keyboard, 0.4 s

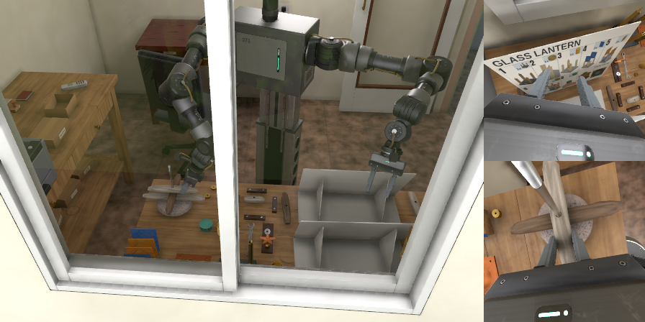R -256 1218 1297, -47 88 3, 6 0 100, 30. L 450 998 1042, -26 86 -44, -86 0 51, 52. Base. Camera 1323, -1 64 77, 100 1 0

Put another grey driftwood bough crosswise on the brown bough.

R> w1 z22
